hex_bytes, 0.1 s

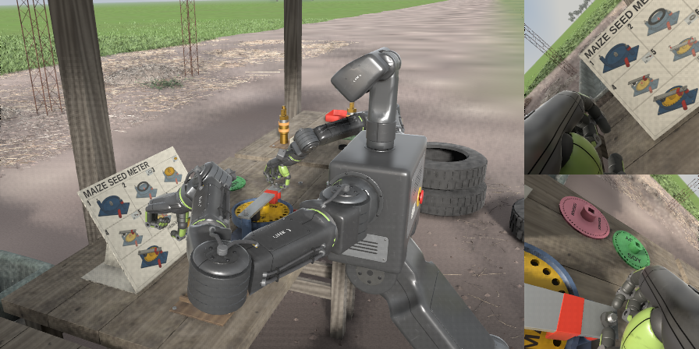R 36 614 1528, -6 100 7, -72 -9 69, 13, tips 17 27 107, 17 67 108, 7 44 74, -10 40 66, -21 39 60. L -237 512 992, -25 96 10, 83 26 -49, 15, tips 17 -26 106, 17 -69 108, 6 -43 74, -10 -40 66, -22 -39 60. Base. Camera 714, -1 35 94, 100 2 0

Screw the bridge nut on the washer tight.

80080080081183361CDBD8008008008008008008008008008008008008008008008018037FD800800800D71800800800800800800800800800800800800800800800800800800
